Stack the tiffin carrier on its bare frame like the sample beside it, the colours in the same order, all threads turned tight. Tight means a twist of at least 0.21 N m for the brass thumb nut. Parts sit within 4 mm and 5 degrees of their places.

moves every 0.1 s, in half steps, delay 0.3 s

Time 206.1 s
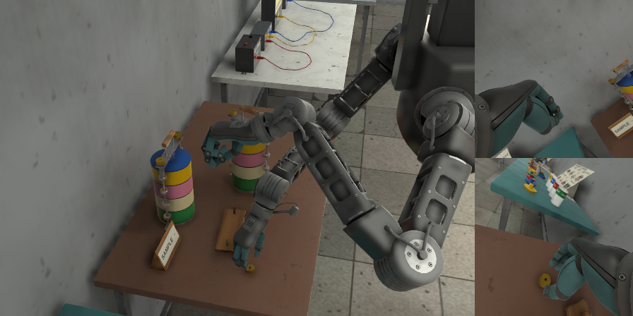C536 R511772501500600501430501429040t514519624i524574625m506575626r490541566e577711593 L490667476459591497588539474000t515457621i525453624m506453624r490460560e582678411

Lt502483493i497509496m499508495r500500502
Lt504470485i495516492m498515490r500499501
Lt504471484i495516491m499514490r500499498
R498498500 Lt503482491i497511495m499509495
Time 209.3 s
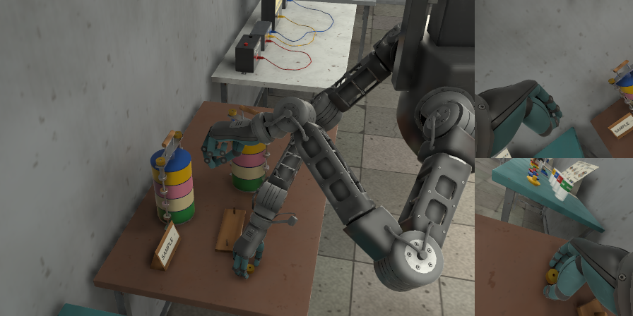C536 R510780501500600501430501428040t514519624i524574625m506574625r490541566e569704593 L490667476459591497588539474000t515462621i525450625m505450625r490456555e582678411

hold
R502500502t500505500i500495500m500495500 Lt501488497i498504498m500506497r500500501
R502498502i500496500 Lt503474489i497510495m499512492
R500496502t500505500i500496500m500495500 Li497509495r500499497
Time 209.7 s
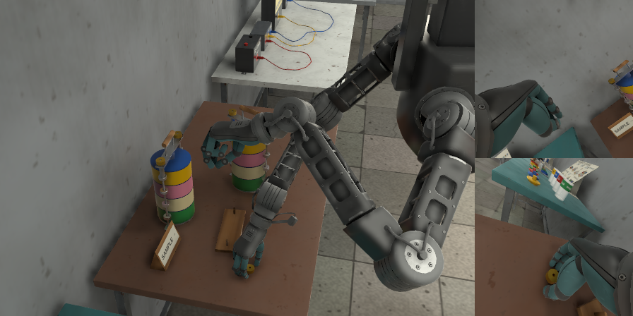C536 R510781501500600501430501428041t515519624i524574625m506575625r490541566e569704593 L490667476459591497588539474000t515463622i523453625m505451625r490459559e582678411

Rt500504500i500496500m500495500 Lt502485494i498504498m499505497
Rt500504500i500496500m500495500 Lt501494497i499500499m498500499
Rt500504500i500496500m500495500 Lt500504500i501498500m498497501r500499498
Rt500504500i500495500m500495500 Li501498501
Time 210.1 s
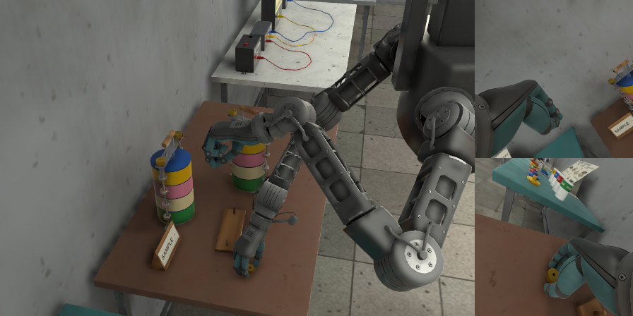C536 R511780501501600501430501428031t515524624i524570625m506570625r490541566e569704593 L490667476459591497588539474000t515459622i524455624m507454623r490458559e582678411

Rt499500500m500499500 Lr500500501
Ri500495500m500501500 Lt500500501i500501500r500501503
Rt500504499i500499500m500498499 Lt502484495i497509496m499507496r500501503
Rt501510498i500498499m500495498r500500499 Lt504471486i495516492m499514491
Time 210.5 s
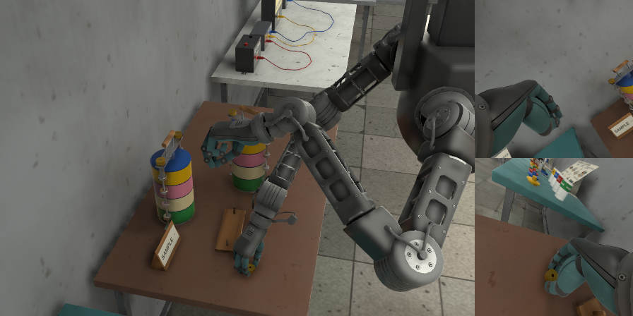C536 R510780501501600501430501428023t516527625i524565625m506565626r490541566e569704593 L490667476459591497588539474000t515461621i524450625m505451624r490457556e582678411

Rt502512497i499497499m500494498r500500497 Lt504469483i495516491m499515490r500500499
Rt501510498 Lt503480490i497512494m500509495r500499497
Rt501510497r500500497 Lt502489495i500509496m499505498
Ri499495498m499494498r500500497 Lt500498498i499503499m499501500r500499498
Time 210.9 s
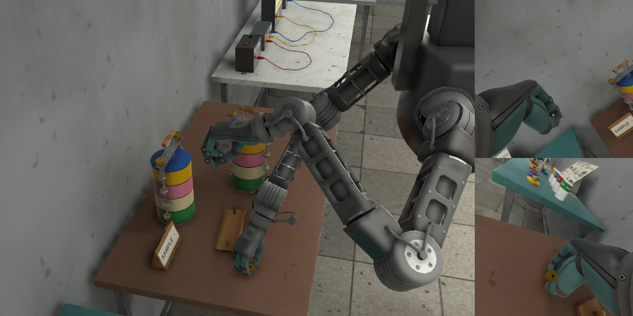C536 R510780501500600501430501428021t515528624i524564625m507564625r490541565e569704593 L490667476459591497588539474000t515456620i522451625m505454622r490458559e582678411

Lt498506501i498497501m499497502r500499498
Rr500500497 Lt499508502i499497501m501496502
R500498500 L500500502m500496502r500501502
R500490500t500510498i500496499r500501497 L499502508500502500500t499504501r500502504
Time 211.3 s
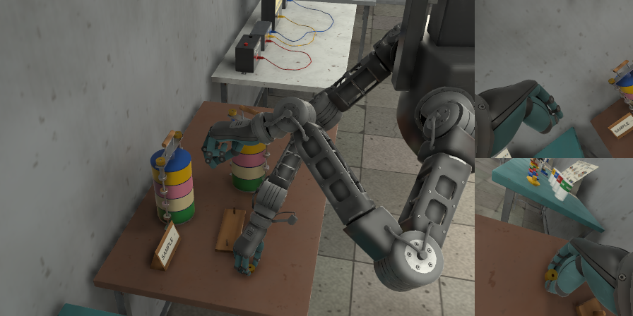C536 R510780501500600501430501428020t516529624i523563625m506564625r490541561e569704593 L490667476459591497588539474000t516456620i525451625m505454623r490457556e582678411

R500476502500500502500 L497506518500506498500t500492497i499505498m500504498r500502504
R499456504 L493510531502512498500t503477490i496512494m499512493
R502440511500496502500r500501499 L488514547505518497500t505467483i495517491m499516489r500499500
R505430529499490508500 L485520564505524497500t504475487i496513494m497512492r500499497
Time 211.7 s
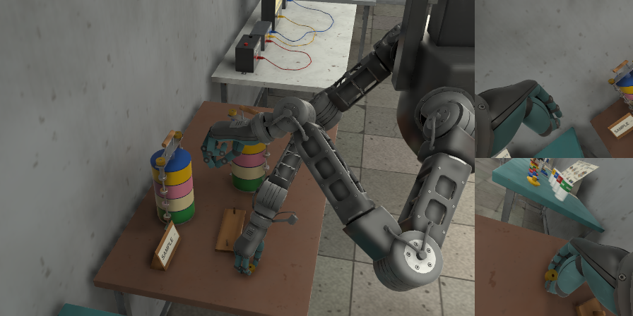C536 R511779501500600501430501428020t516528624i524563625m506564625r490541558e569703595 L490667477459591497588539473000t515462622i524449625m505450625r490458558e581679412

R509426552498484514500t500511497i499495499m500494498r500501499 L482526580505530495500t502484492i498509496m497508495
R515428578497478518500t500513497m500493498e496476615 L480530594507534493500t501493496i502507497m497504497r500499498
R518428593494472521500t500514496i499494498m500492497e504468629 L478532602507536493500t501502500i504503499m499500500r500499498
R519428599494468523500e514460632 L478532604507538495500t500509502i501498501m502496502r500499498
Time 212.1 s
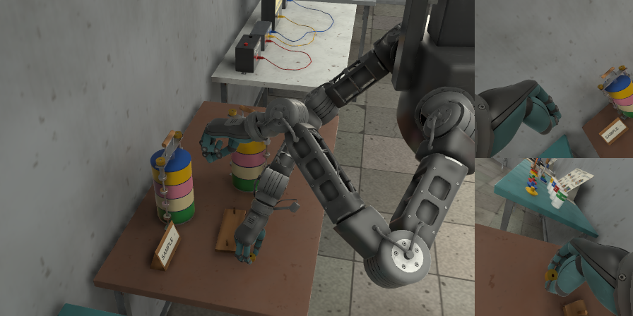C536 R511766505496600500434497425020t516529624i524563625m506564625r490542556e567701607 L487671489462592505584537462000t515456620i519449625m507453624r490457557e575683418

R521428601494468523500e519448627 L480534604507540495500r500500501
R519428599497468520500t501514496 L484534603509540495500r500501503
R517428600497468516500 L490534606511538496500t501493498i499505498m500504498r500502504
R515428600500468510500 L496534605511538498500t503477490i496512494m499512493
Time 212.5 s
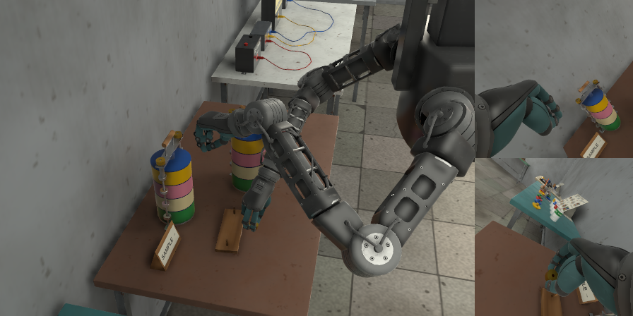C536 R514750524480598494452485414020t515529624i524563625m506564625r490543556e570693635 L483678511470593519573536442000t515460621i525450625m505451624r490456555e565687430

R515428600503468505500 L504536606510538500500t505467483i494517491m498516489r500500501
R513426600506468501500 L508536603512538502500t503475488i496512494m497512493r500499498
R511426599507468495500 L517536602514538502500t502484493i497508497m497507496
R511426597510468490500 L523536601514538502500t501493497i500506498m497503499r500499498
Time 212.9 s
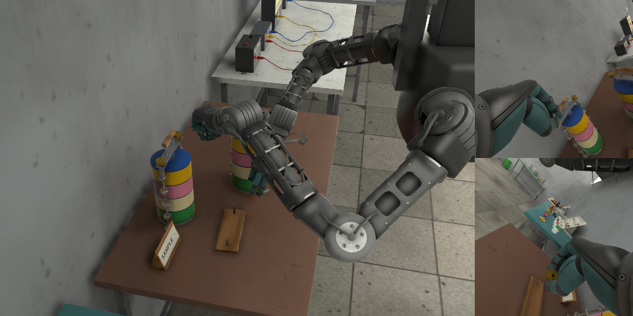C536 R518734545471595488475480405020t515529624i524563625m506564625r490543556e575675656 L482685534480592533555538426000t516457620i524452624m508453623r490458559e559691443

R510424595513468486500 L529536600515536505500t500501500i504503500m498499501r500499498
R508422595515468482500 L535536600515536505500t500509502i502499501m501496502r500499498
R508426593516468480500 L540536596517536505500r500501500
R508434585516472480500 L540534596517536507500r500501503
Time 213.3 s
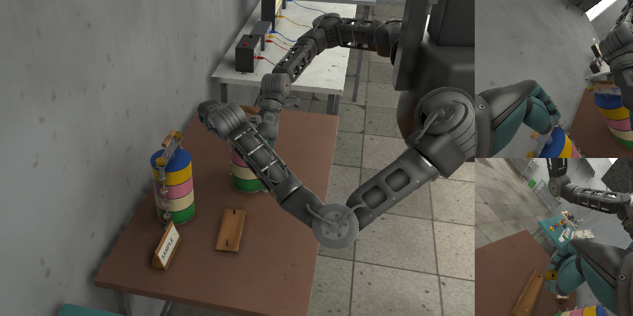C536 R522719566478597488497487401020t515529624i524563625m506564625r490543556e584661667 L486693556490588546532546417000t515456620i523450625m504453624r490457556e556696458

R506448572513476482500 L542538595517534507500t501492497i499504498m500504498r500502504
R504470560511480486500 L543540593517532507500t503476490i497511494m500512493
R504494547508484489500 L538546584515530507500t505467482i495515491m499516489r500500501
R503522531507490493500e496500497 L529558566511524506500t504474487i496510494m498511492r500499497
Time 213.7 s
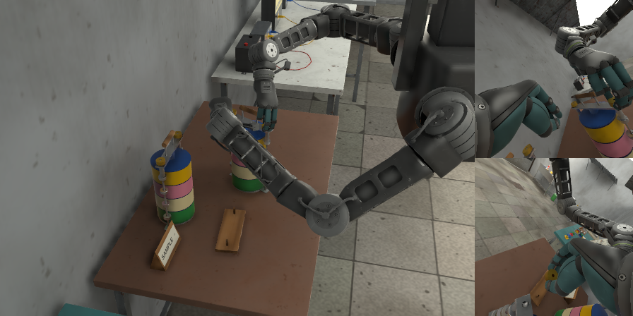C536 R525704584492600495517496402020t515529624i524563625m506564625r490543556e587656670 L495700578500582558507557418000t515463622i524451625m505450625r490457557e557700474

R501538516505494495500e496502497 L520566546508518503500t502484492i497506497m498507496r500499497e505498543
R499536506 L512566526504510501500t501493497i500504499m497503499e499496520
R498524502 L504554511502504500500t500502500i502501500m498499501r500499498e497496506
L502538502t499509502i501497501m501495502r500499498e498496500
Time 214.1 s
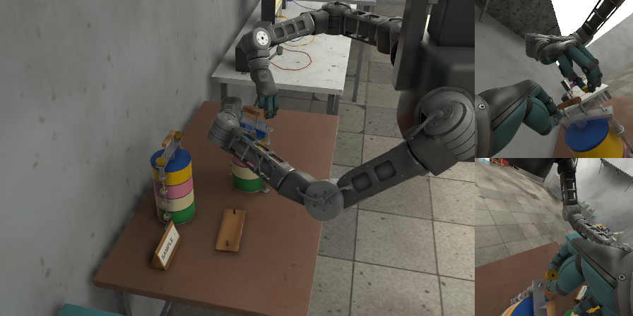C536 R526705594499600500527500404020t515529624i524563625m506564625r490543556e586655670 L503711594509576565489565425000t515456620i522451625m507453623r490458557e559701488

L500522500m501496502r500500501e498498498
L498510500r500501503e498500498
Lt501493498i499503499m500504498r500502504e498500498
R500500500 Lt503477491i497511495m500512493r500501503
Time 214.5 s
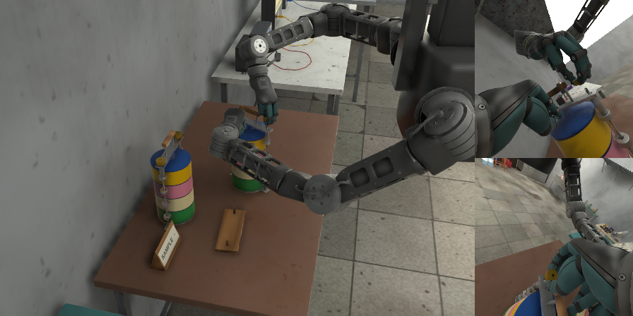C536 R526709594500600500528500404020t515529624i524563625m506564625r490543556e586656669 L505721597512575565487566426000t514460620i524451625m504451625r490456555e558701488

Lt505467483i495516491m499517489r500500501
Lt504476488i495511494m498512492r500499497
R500502500 Lt502486493i497506497m496507496r500499497
R500504498 Lt501494497i500504498m497503498
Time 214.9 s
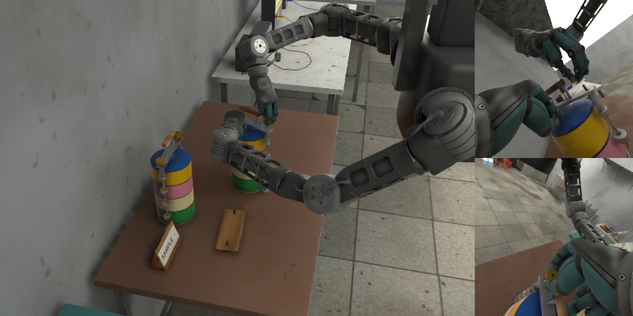C536 R526709594500600500528500404020t515529624i524563625m506564625r490543556e586656669 L504722597512575565487566426000t515458620i524453625m506452624r490458559e558701488

R500508498 Lt500503501i501499501m499499501r500499498
R500510500 Lt500510503i501497502m502495503
R500512500 Lr500500501
R500512500 Lm501498501r500501503
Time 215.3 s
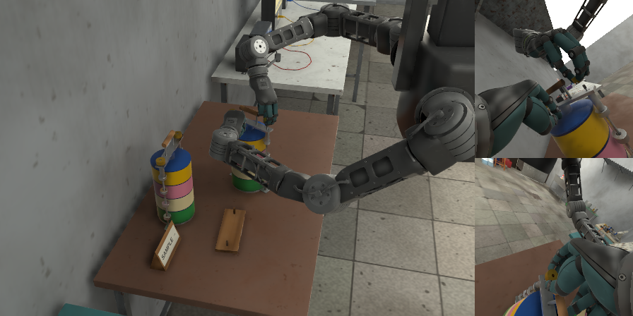C536 R526710594500600500528500404020t515529624i524563625m506564625r490543556e586657669 L504722597511575565487566426000t515454619i524452625m503454623r490457556e558701488

R500510500 Lt501493497i499504498m500504497r500502504
R500500500 Lt503477490i496510494m500512492
Lt505467483i495515492m499517489r500500501
Lm498514491r500499499
